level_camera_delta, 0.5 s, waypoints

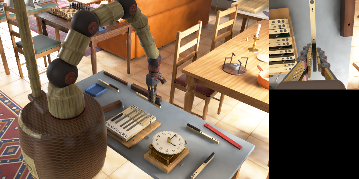R 132 998 1434, 2 100 1, 71 -2 71, 10. Base. Camera 1095, 1 54 84, 100 -2 0

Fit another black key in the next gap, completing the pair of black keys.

R428475448500569501490 B500500500
